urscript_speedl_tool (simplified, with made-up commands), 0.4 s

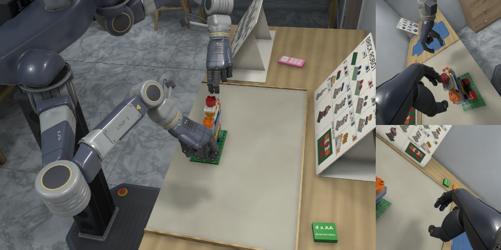R -43 796 766, 0 100 0, 97 0 -24, 43, tips 15 18 124, 24 75 125, 6 76 125, -10 40 66, -21 39 59. L 16 736 1005, 0 100 0, 10 0 99, 44, tips 15 -17 124, 23 -76 125, 6 -76 125, -10 -40 65, -21 -40 58. Base. Camera 976, -6 67 74, 100 9 0

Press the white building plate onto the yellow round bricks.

right: speedl(in_tool([0.000, 0.000, 0.000, 0.00, 0.00, 0.00]), a=5)
right: rq_move(140)
right: set_thumb([0.000, 0.000, 0.000])
right: set_index([0.000, 0.000, 0.000])
right: set_middle([0.000, 0.000, 0.000])
right: set_ring([0.000, 0.000, 0.000])
right: set_little([0.000, 0.000, 0.000])
left: speedl(in_tool([-0.025, 0.111, 0.055, 0.00, 0.00, -1.42]), a=5)
left: rq_move(139)
left: set_thumb([0.000, 0.000, 0.000])
left: set_index([0.000, 0.000, 0.000])
left: set_middle([0.000, 0.000, 0.000])
left: set_ring([0.000, 0.000, 0.000])
left: set_little([-0.001, 0.000, 0.003])
set_base([0.000, 0.000, 0.000])
